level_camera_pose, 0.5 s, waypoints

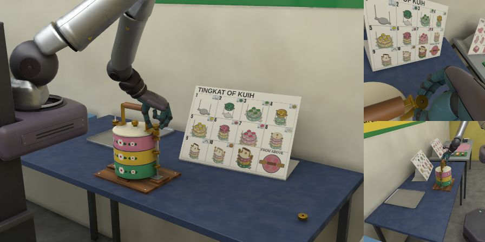R -90 448 1401, -4 98 19, 99 0 17, 21, tips 14 27 124, 24 63 125, 6 63 125, -9 40 58, -21 40 52. Base. Camera 659, 0 30 95, 100 1 0
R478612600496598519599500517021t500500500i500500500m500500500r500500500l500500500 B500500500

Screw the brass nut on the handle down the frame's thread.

R477612600504598517597500478006t503513497i499496499m500496499r499501499l500502498
